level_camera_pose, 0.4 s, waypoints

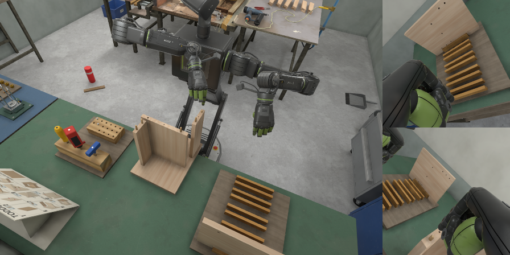R 84 637 666, 13 94 -33, 10 -34 -93, 0, tips 21 44 81, 18 46 124, 6 44 74, -10 40 67, -22 39 60. L 307 688 551, 10 100 -2, 17 0 99, 0, tips 21 -44 81, 18 -47 124, 6 -43 74, -9 -40 66, -22 -39 60. Base. Camera 1778, 4 77 64, 100 -6 0
R521659417513594467510466407000t500500500i500500500m500500500r500500500l500500500 L577672388510600498517500599000t500500500i500500500m500500500r500500500l500500500 B500500500

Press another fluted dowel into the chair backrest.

R514664402513594467510466407000t501501500l500499501 L576672388m501500500
